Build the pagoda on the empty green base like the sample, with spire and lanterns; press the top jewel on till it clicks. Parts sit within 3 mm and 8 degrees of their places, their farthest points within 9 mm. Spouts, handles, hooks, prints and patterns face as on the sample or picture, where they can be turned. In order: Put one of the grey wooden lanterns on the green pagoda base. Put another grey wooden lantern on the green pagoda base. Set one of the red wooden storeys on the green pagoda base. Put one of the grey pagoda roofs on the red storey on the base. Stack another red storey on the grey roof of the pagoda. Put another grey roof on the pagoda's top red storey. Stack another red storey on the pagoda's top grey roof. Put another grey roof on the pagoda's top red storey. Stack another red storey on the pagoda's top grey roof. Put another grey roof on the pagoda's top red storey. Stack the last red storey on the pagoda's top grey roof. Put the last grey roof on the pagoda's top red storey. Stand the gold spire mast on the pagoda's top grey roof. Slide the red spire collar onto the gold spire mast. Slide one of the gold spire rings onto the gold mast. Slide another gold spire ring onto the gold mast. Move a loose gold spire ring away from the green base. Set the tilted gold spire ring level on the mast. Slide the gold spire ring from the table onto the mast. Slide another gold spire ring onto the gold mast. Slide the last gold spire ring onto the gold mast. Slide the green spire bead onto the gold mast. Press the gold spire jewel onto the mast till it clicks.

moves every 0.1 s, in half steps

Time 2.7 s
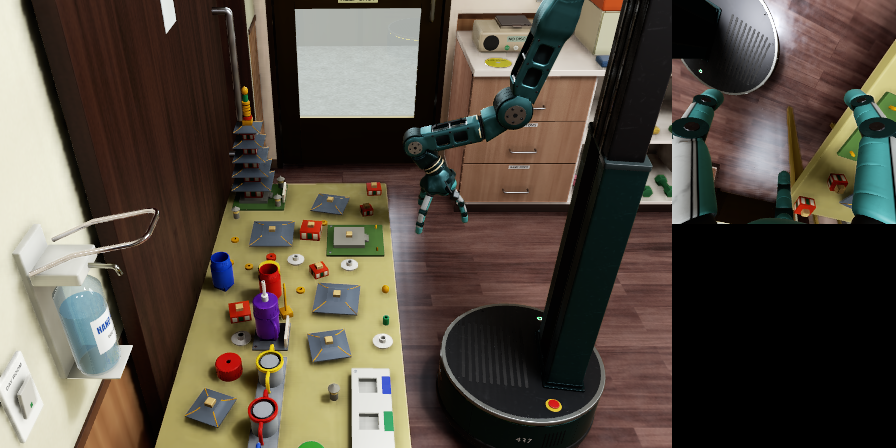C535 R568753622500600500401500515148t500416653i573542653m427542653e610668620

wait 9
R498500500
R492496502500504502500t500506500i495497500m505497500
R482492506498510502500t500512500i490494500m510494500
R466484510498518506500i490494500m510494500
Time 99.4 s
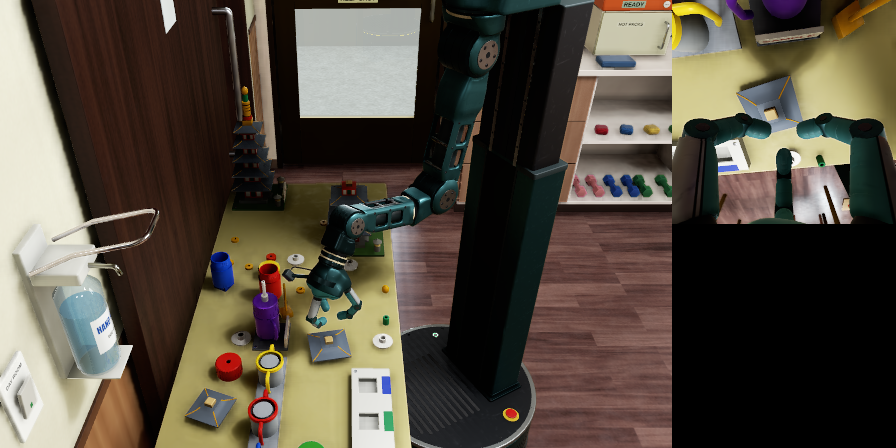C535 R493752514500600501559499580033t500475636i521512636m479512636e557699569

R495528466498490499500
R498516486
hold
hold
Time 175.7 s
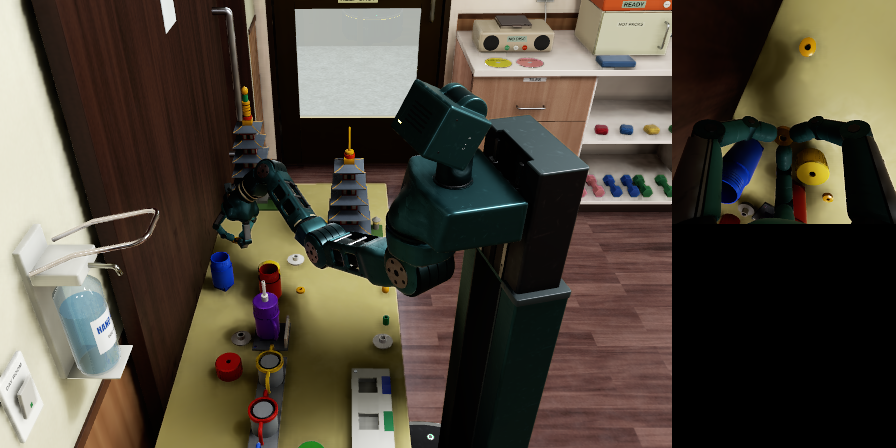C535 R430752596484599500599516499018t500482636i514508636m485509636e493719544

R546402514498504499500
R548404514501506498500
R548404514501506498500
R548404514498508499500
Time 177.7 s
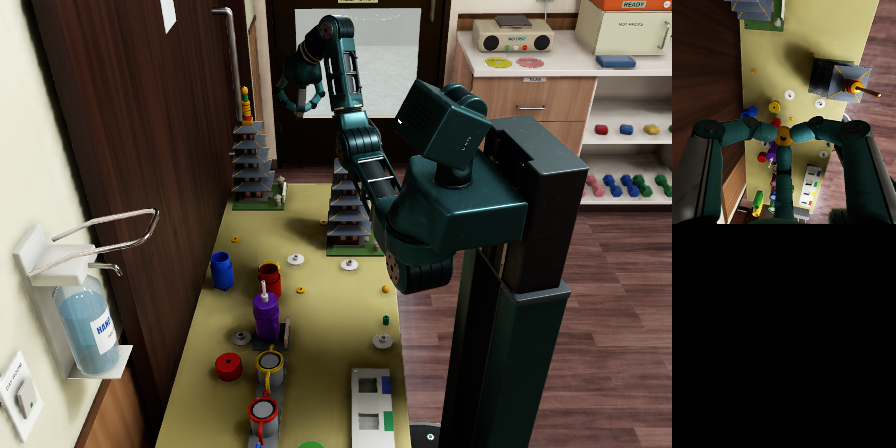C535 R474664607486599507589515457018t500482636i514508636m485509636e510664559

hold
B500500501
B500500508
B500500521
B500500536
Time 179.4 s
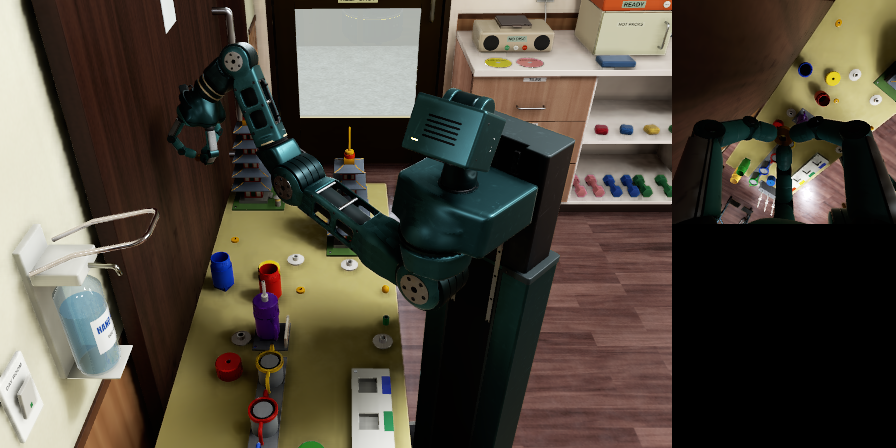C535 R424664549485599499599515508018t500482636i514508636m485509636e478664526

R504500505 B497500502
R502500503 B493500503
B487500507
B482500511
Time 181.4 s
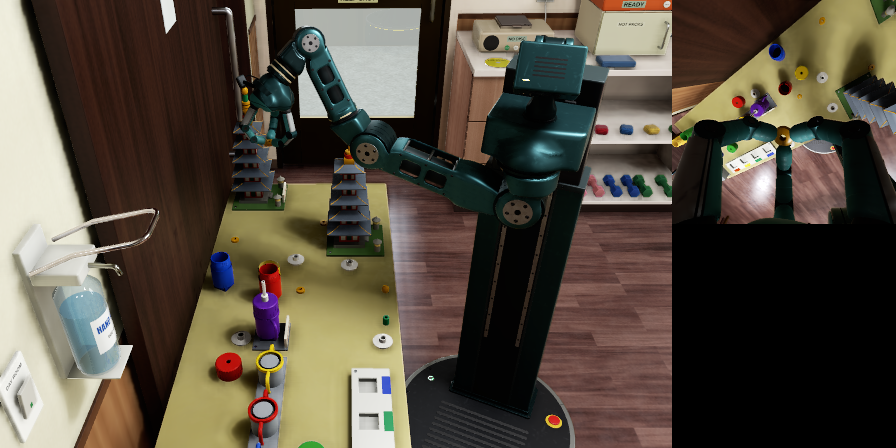C535 R460664566486599494589515542018t500482636i514508636m485509636e520664566

Ri492494494m507494495 B427497544
Ri492494494m507494495 B426497544
Ri492494494m507494495 B425497545
Ri492494494m507494495 B424497545
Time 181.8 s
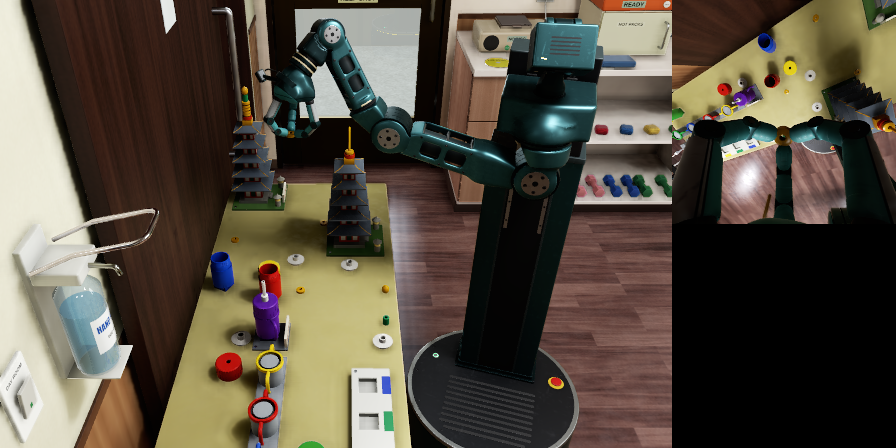C535 R473664577487599492582515555018t500482636i514508636m485509636e531664584

Ri492494494m507494495 B425497545
Ri492494494m507494495 B425496545
Ri492494494m507494495 B426496544
Ri492494494m507494495 B427497542
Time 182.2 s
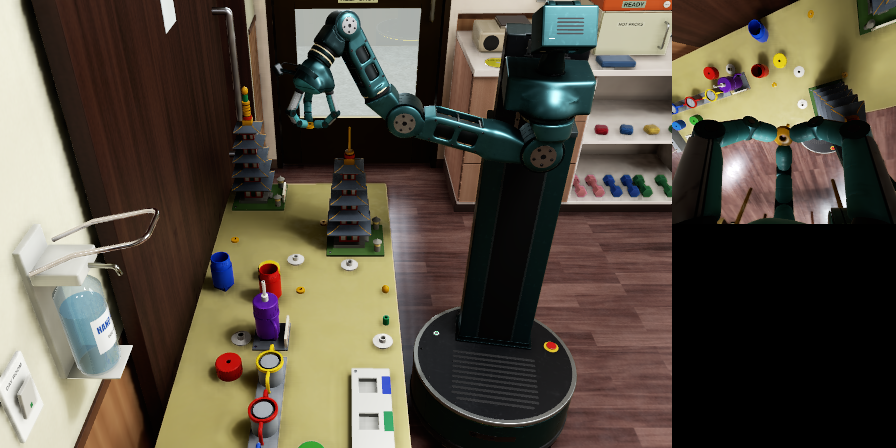C535 R483664589488599490573515566018t500482636i514508636m485509636e540664604

Ri492494494m507494495 B429497541
Ri492494494m507494495 B431497542
Ri492494494m507494495 B432497540
Ri492494494m507494495 B434497538
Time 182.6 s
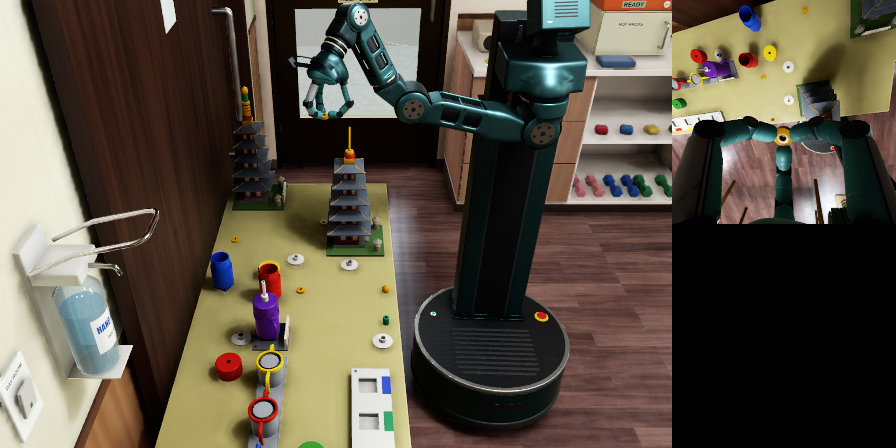C535 R491664601490599489565515575018t500482636i514508636m485509636e546664623

Ri492494494m507494495 B437497537
Ri492494494m507494495 B440497535
Ri492494494m507494495 B443498533
Ri492494494m507494495 B447498530
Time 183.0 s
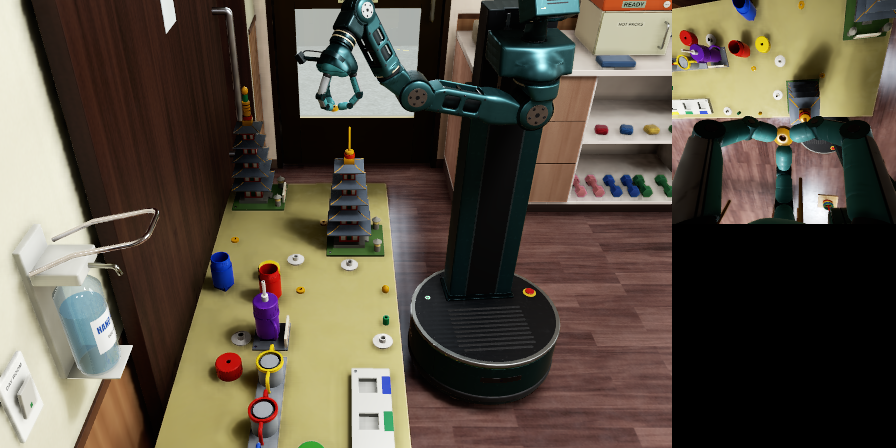C535 R497664613491599488556515582018t500482636i514508636m485509636e549664640

Ri492494494m507494495 B450498529
Ri492494494m507494495 B453498527
Ri492494494m507494495 B458498524
Ri492493494m507494495 B462499520
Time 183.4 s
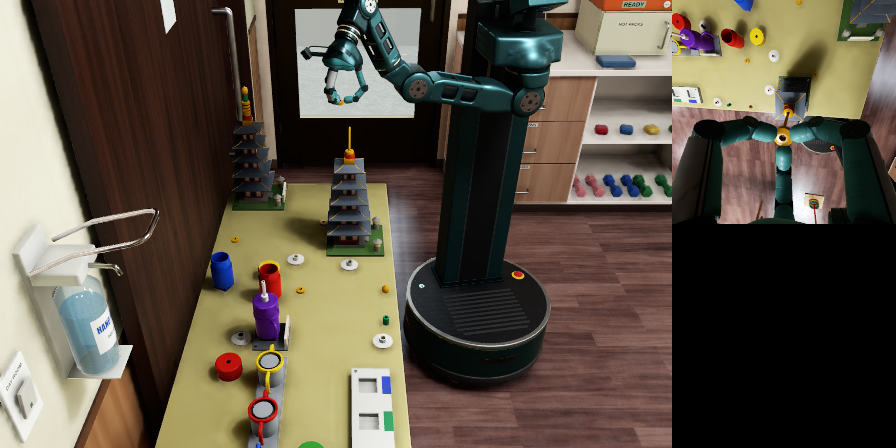C535 R500664621492599487548515586018t500482636i514508636m485509636e550664654

Ri492493494m507494495 B466499517
R498500499i492493494m507494495 B471499515
Ri492493494m507494495 B476499512
R501500498i492493494m507494495 B480499508
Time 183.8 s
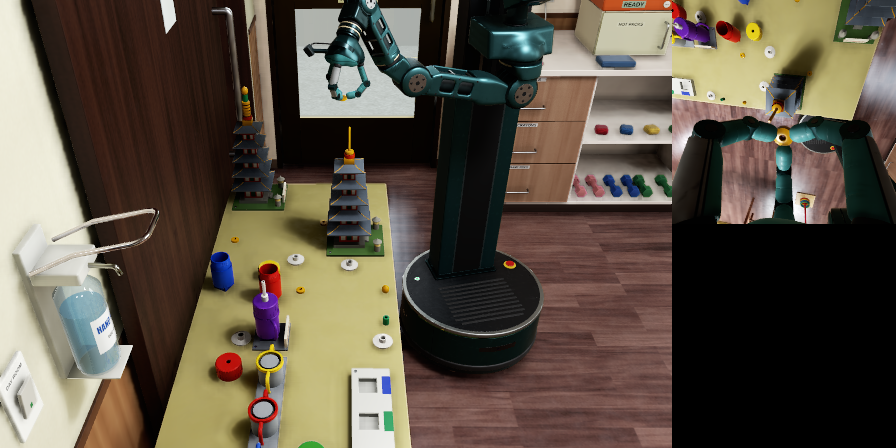C535 R502664628493599486543515589017t500482636i514508636m485509636e549664662

Ri492493494m507494495 B485500506
Ri492493493m507494495 B490500504
Ri492493493m507494495 B495500503
Ri492493493m507494495
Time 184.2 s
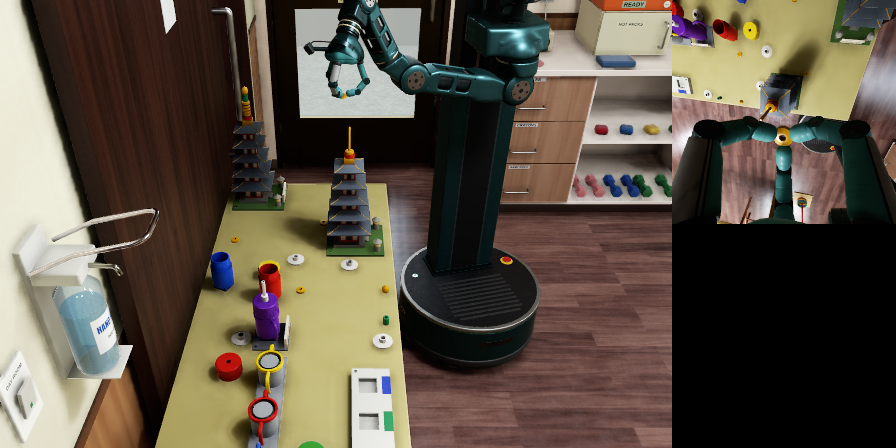C535 R501664631493599486542515589017t500482636i514508636m485509636e549664666

Ri492493493m507494495
Ri493494494m506494495
Ri495494495m506494495
Rt500506496i495495496m506494495
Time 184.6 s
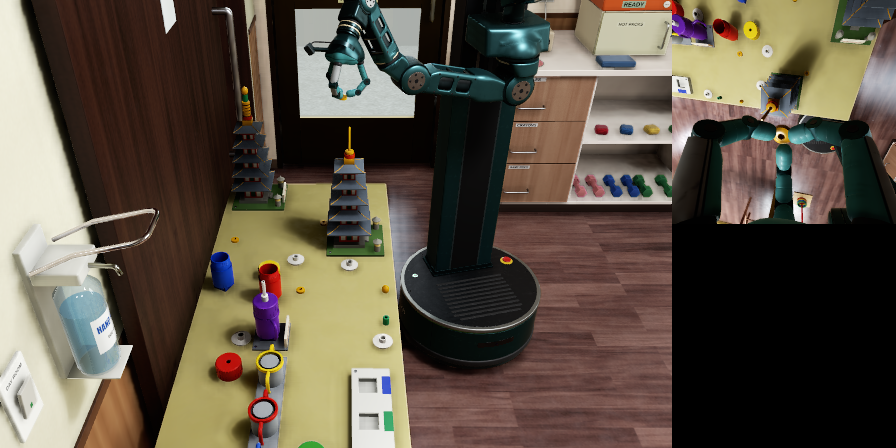C535 R502664630493599486542515589017t500481637i512507634m485508636e549664666

Ri495495496m506493495
Ri495495497m506493496
Ri495495497m506493496
Ri496495496m506493495
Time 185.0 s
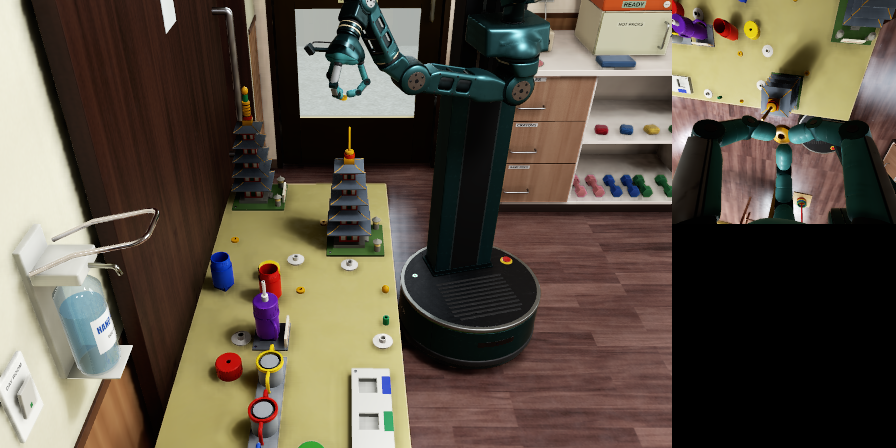C535 R502664630493599486542515589017t500481637i513507635m485508636e549664666

Ri495495496m506493494
R501502496t500506495i495495496m506493494
R504508489i496495497m506493495
R510516476500498500500t500507495i496495497m506493495
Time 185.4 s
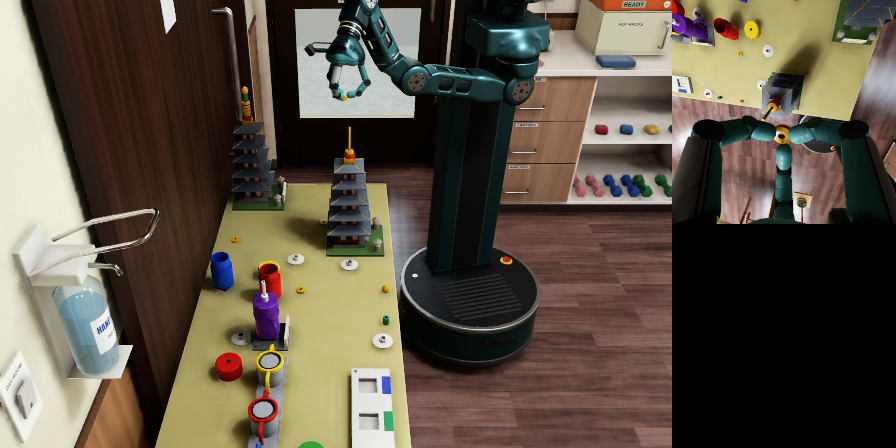C535 R502665629493599486542515589017t500481637i513507635m485508636e549665665

R513526462500496500500i496495497m506493495
R513534456500496500500i496495497m505493495
R515540457500496500500i496495497m505493495
R511538468i496495497m505493495
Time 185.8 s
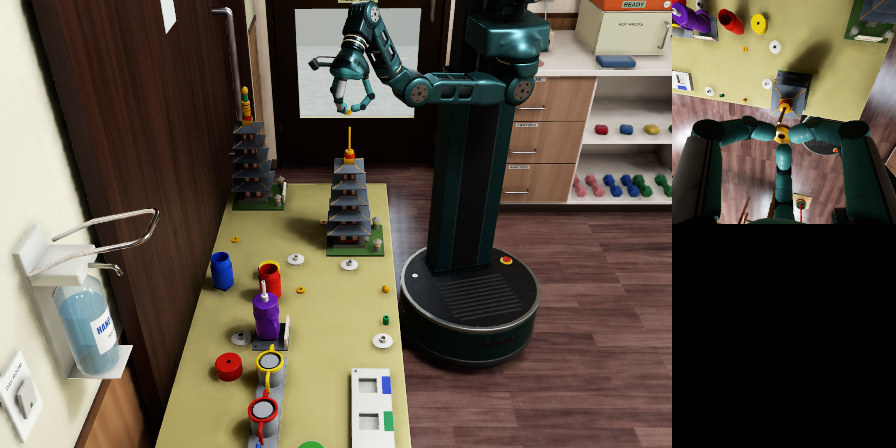C535 R505672620493599486539515591017t500481637i513507635m486508636e550672659

R507530483500498500500i496495497m505493495
R502518494i496495497m505493495
Ri496495497m505493495
Ri496495497m505493495
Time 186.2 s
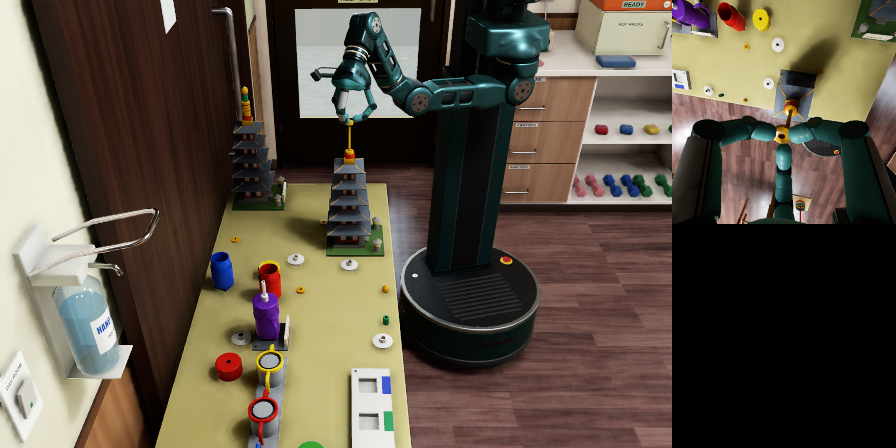C535 R506676618494599486539515591017t500481637i513507635m486508636e550677658

Ri496495497m505493495
Ri497495497m505493495
R501502503499500497500i497495497m505493495
R505506504498500495500i497495497m505493495
R505512504498500495500i497495497m505492495
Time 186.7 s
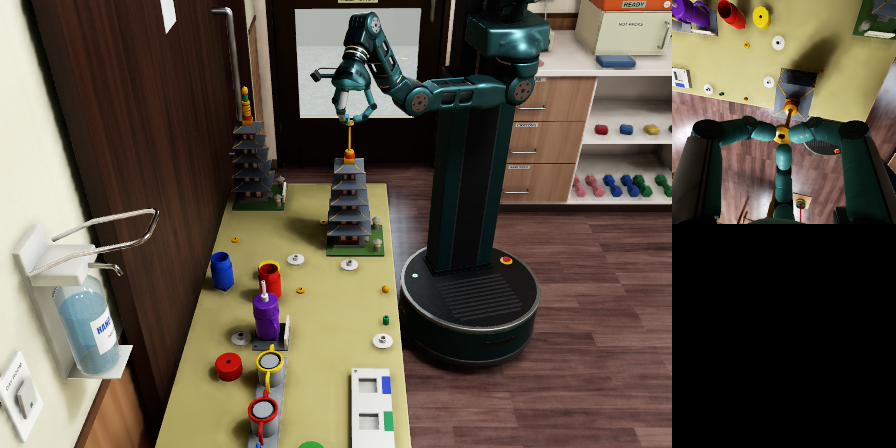C535 R506677618495599485539515591017t500481637i513507635m486508636e550677658

R503514503500500496500i497495497m505492495
R503516503t500508495i497495497m505492495
R502516501t500506496i500496499m503495497
R500522500t500504497i499496499m503495497
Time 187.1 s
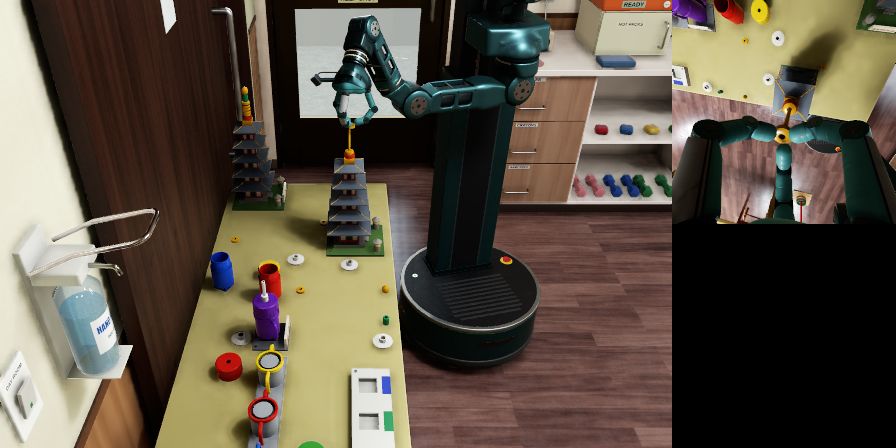C535 R507680619497599485539515591017t500482636i514508635m485508636e550680659

R498530499t500505497i497495498m504494496
R498544499i495493497m505493495
R496558499t500506497i495493497m506493494
R498552499t500504499i493496496m507496496
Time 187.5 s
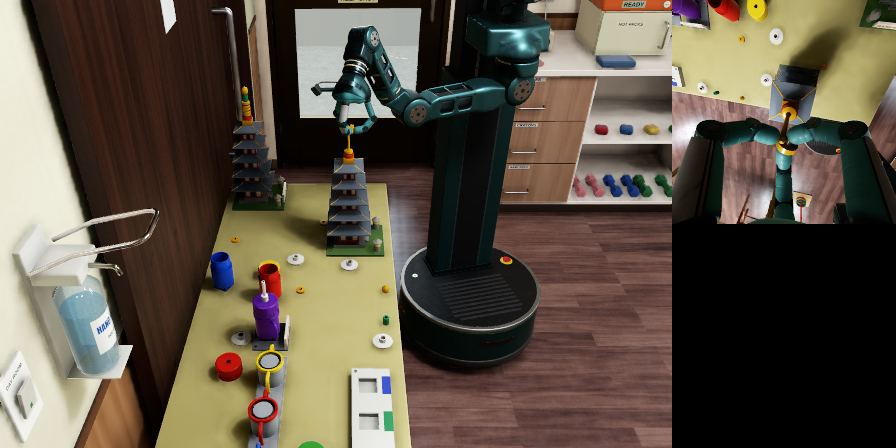C535 R507687619497599485539515591012t500486633i512507635m487507634e550687659

R502540501t500501501i494497497m506497497
R502530501
R500526500i494497496
R500524500m506497496
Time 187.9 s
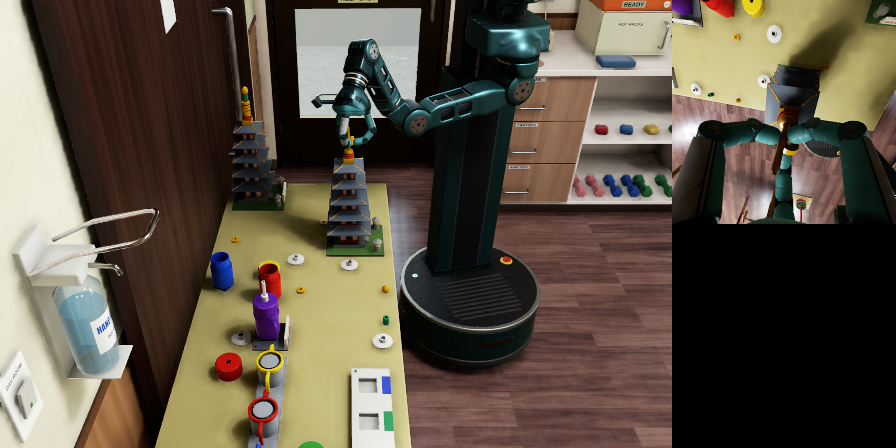C535 R507695619497599485539515591011t500487634i511507635m487507635e550694659

R500516500t500501499i494497495
R500508500i493497495
Rm507497495
R500502500
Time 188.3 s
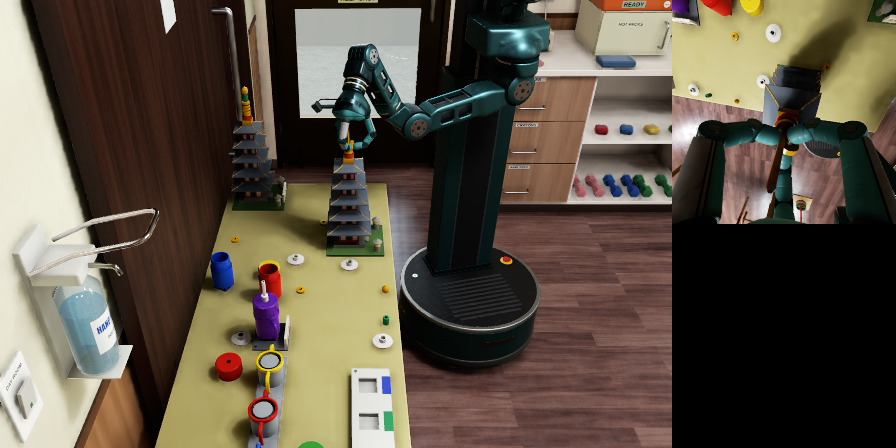C535 R507697619497599485539515591011t500487634i511507635m487507635e551696659

hold
Ri493496495
R499498502i496498498m504498498
R500496500i499500500m501500500
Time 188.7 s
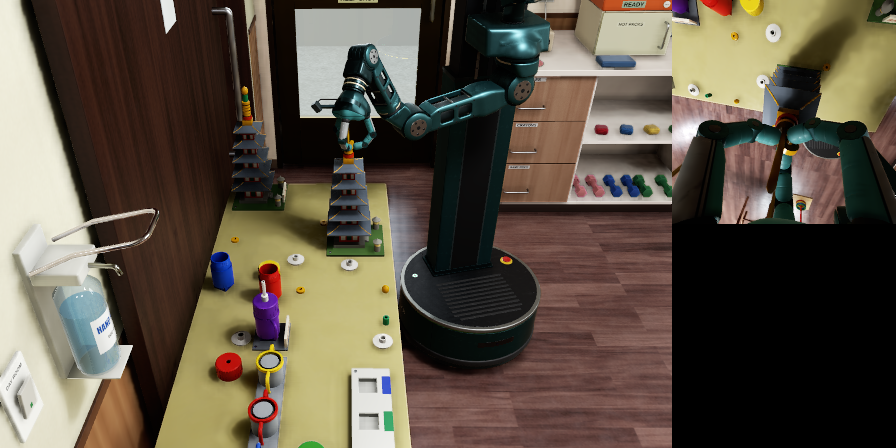C535 R507697619497599485539515591011t500487633i511507635m487507635e551696659

R500496500t500499500i501500500m499500500
Rt500498500i502501500m498501500
R500492500t500497500i503502500m497501500
R500478500t500496500i503502500m497502500
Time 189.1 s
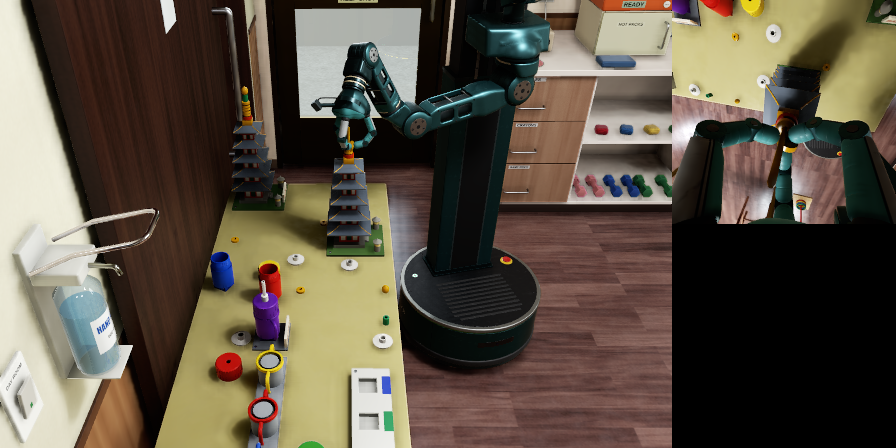C535 R507696619497599485539515591014t500485633i513507635m486508635e551695659

R502458501t500492501i508505500m493504500
R502440501t500492502i507504501m494503501
R499432502m495503501
R499434504t500497502i503502501
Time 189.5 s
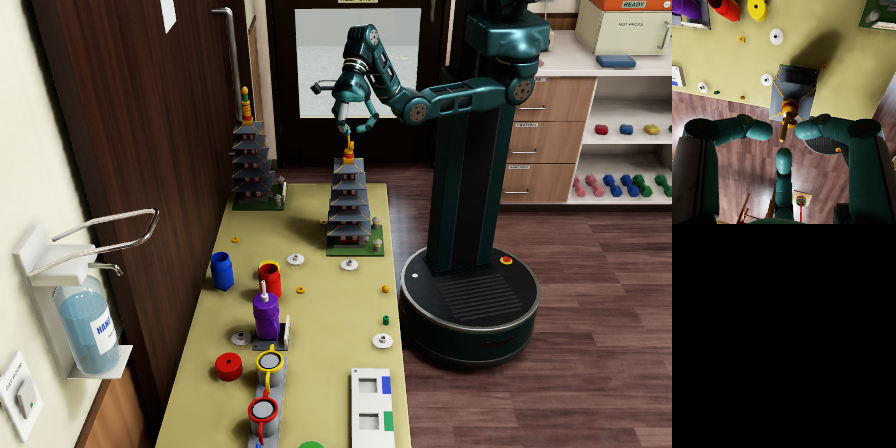C535 R507683619498599485539515591030t500477635i520512636m480512636e550684659

R490446513501500498500t500498501
R477462530
R465486544499502497500
R458514552500502496500
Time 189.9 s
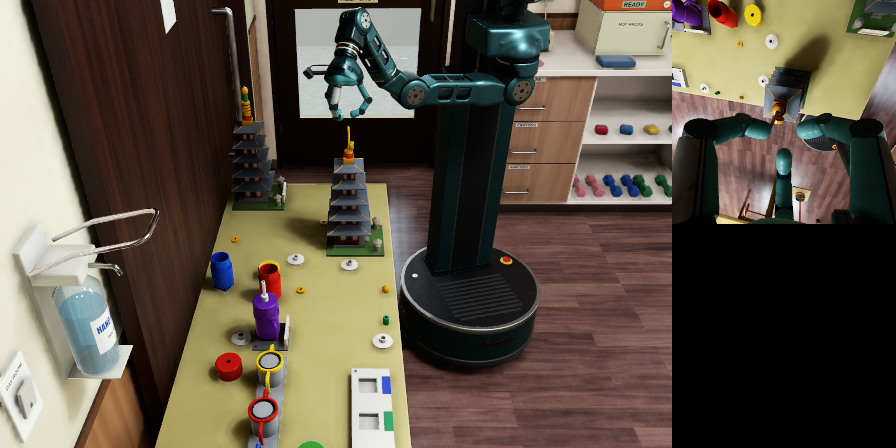C535 R501677626499599485540514591033t500475636i521512636m479512636e548674663

R459546550
R464574542501500498500
R470594533501500496500
R473600526
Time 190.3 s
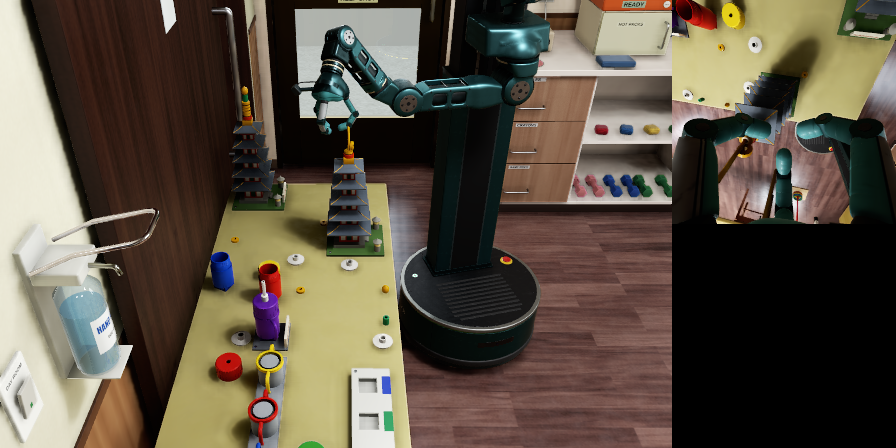C535 R494691634502599486540512591033t500475636i521512636m479512636e546683670

R477602521503500499500t500502500i498499499m501499500
R483604517503500499500t500504499i495497498m504498498
R486606514501500498500t500502499i498499499m501499499
R484606513501500498500t500503499i496498498m504498498
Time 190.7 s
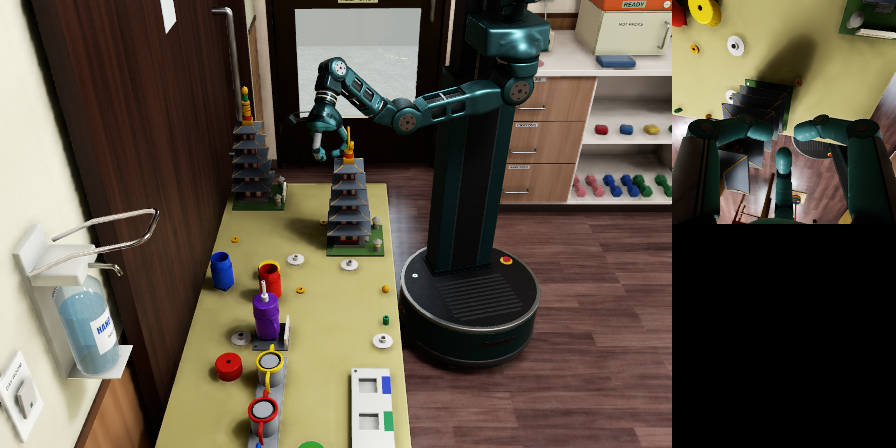C535 R490717638504599487541510591027t500478635i518511635m481511635e546699674

R485606511501500498500t500499501i502501501m499501501
R487606510501500498500
R489606511501498498500
R489606511501498496500
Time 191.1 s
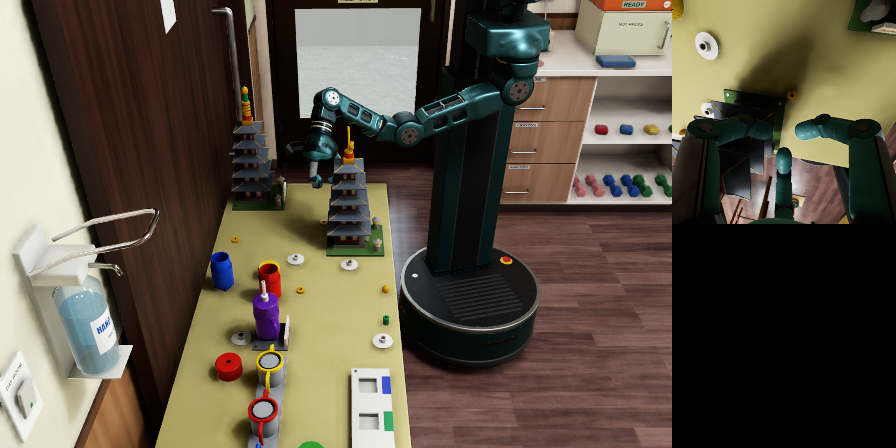C535 R487740641506599488540509591029t500477636i520511636m480511636e549711676

R490602509
R493596506501500498500
R499578502501498498500
R501552498
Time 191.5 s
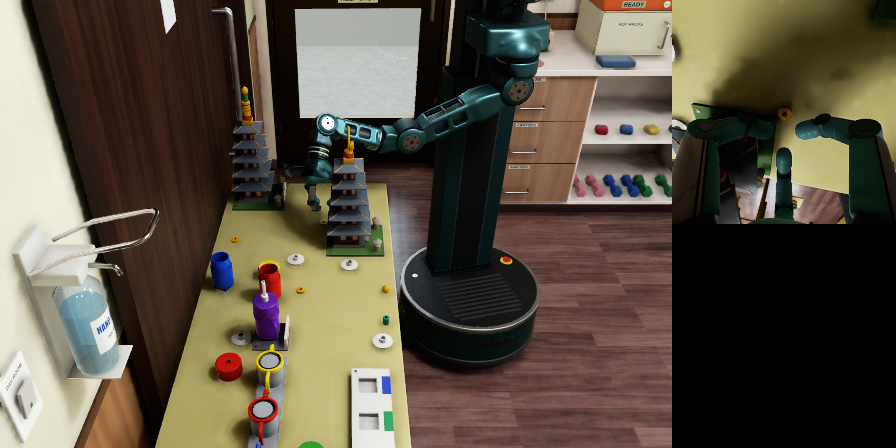C535 R486759642508599489539507592029t500477636i520511636m480511636e551717677

R501528498
R501510498500500500500
hold
hold
hold
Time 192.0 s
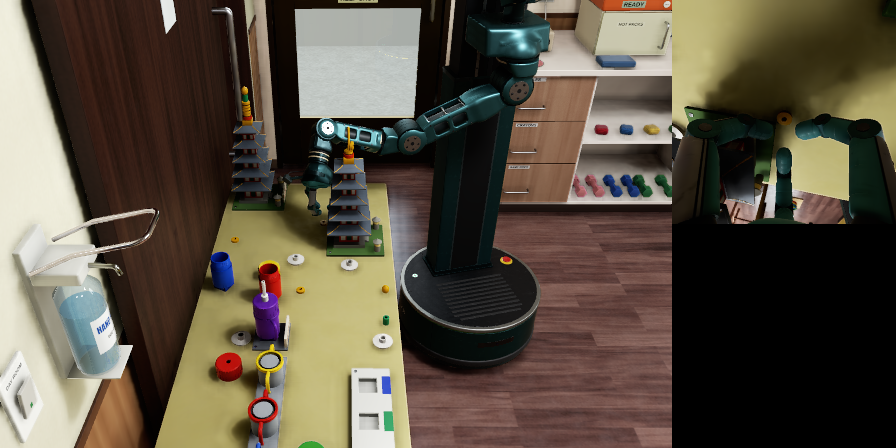C535 R486761641508599489539507592029t500477636i520511636m480511636e552718677

hold
R502512501
R503524499
R503532497
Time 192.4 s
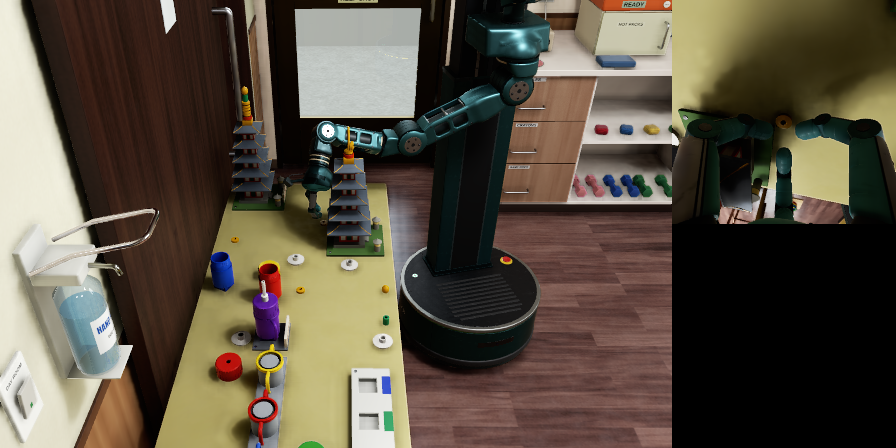C535 R486764641508599489539507592029t500477636i520511636m480511636e552719677

R504536495500502500500
R504534495
R503526497t500503500i498499500m502499500
R503520499t500505500i496498500m504498500
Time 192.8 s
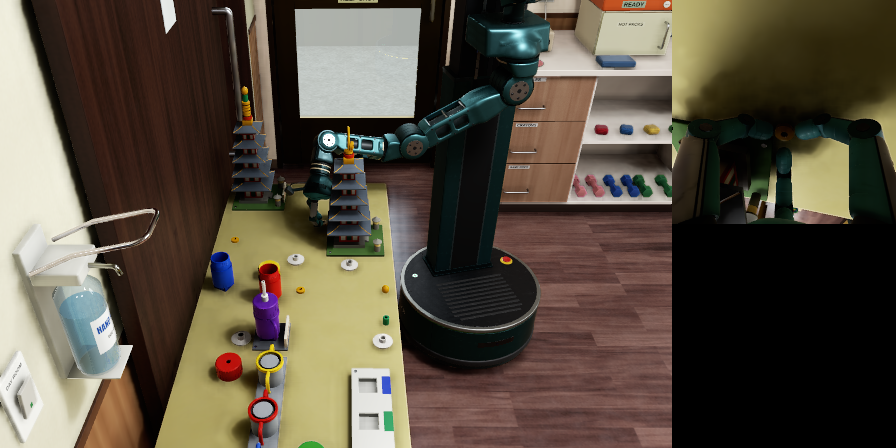C535 R487770640508599489540507591029t500478636i520511636m480511636e553721677

R501514498t500505500
R500506500t500504500i496498500m504498500
Rt500503500i496498500m504498500
Rt500501500i496498500m504498500
Rt500500499i498499499m502499499
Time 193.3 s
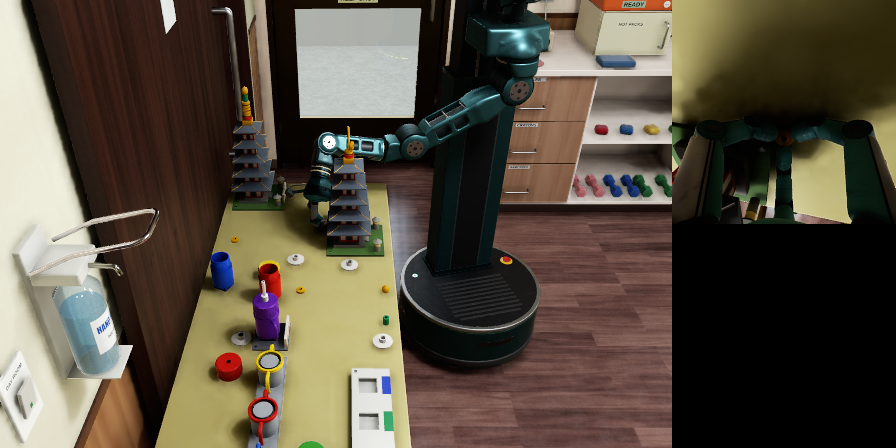C535 R487772640508599489540507591019t500483637i515509637m485509637e554722677

Rt500503497i496497496m505497496
Rt500505496i493496494m507496494
hold
R500498500
R500486500
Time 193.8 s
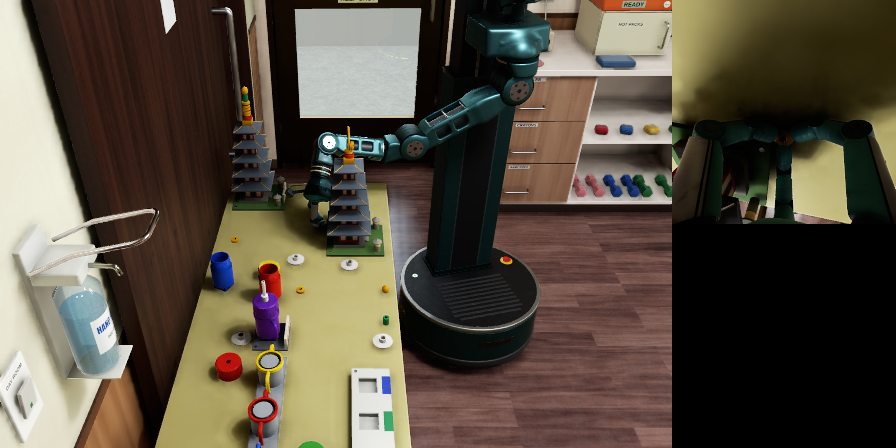C535 R487772640508599489540507591018t500483635i515509636m485508635e554722677

R497470501
R496446505
R495426507
R497410503
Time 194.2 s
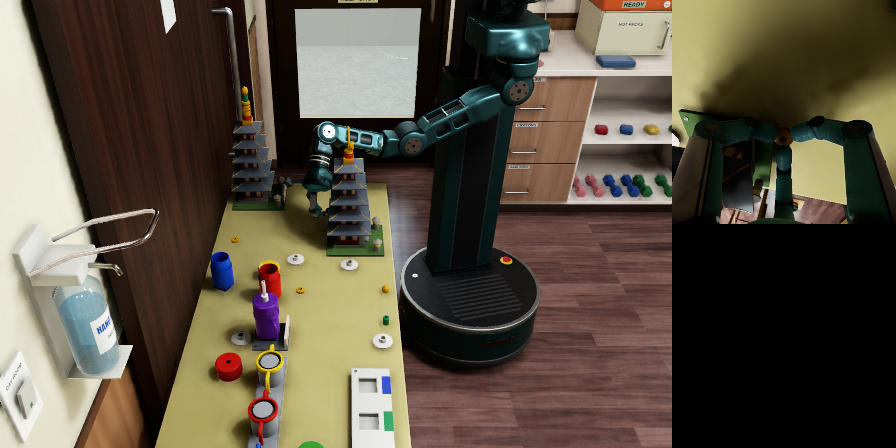C535 R486761641508599489540507591018t500483635i515509636m485508635e552719677

R500400500
R503394497
R507392494
R507390492
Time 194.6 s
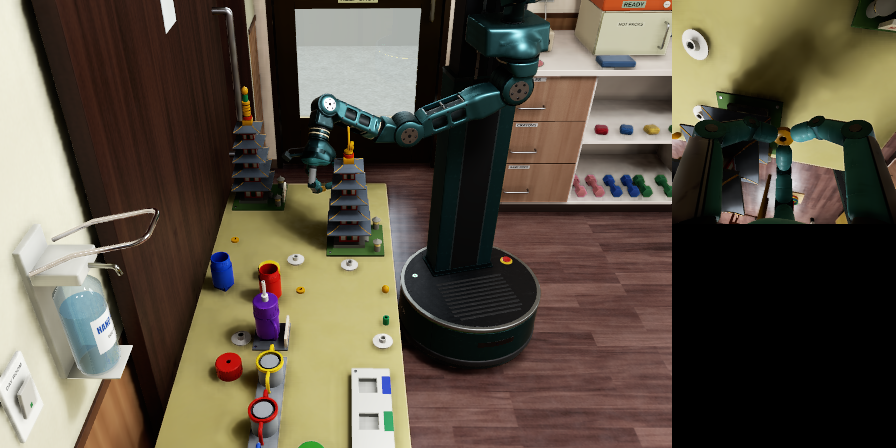C535 R487739641508599489540507591018t500483635i515509636m485508635e549709676

R510392491
R513392490501502498500
R514392491
R515392489
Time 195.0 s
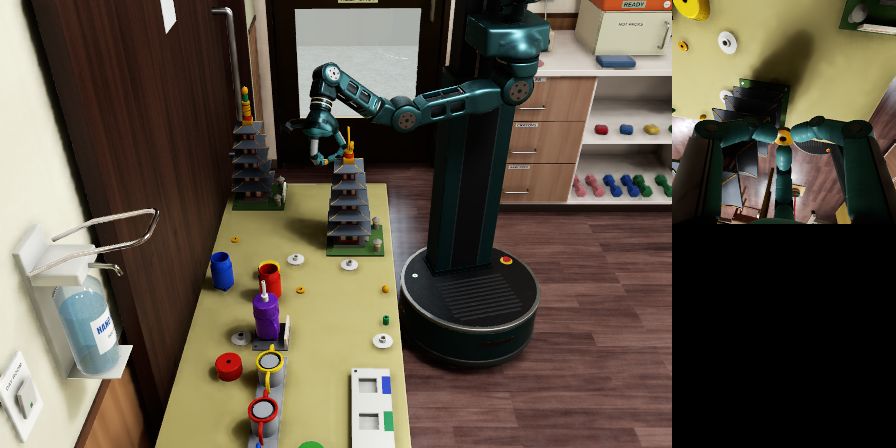C535 R489718639508599489541507591018t500483635i515509636m485508635e546695674

R517394485i493495495m506496496
R520394482500502500500
R523394481
R525396475
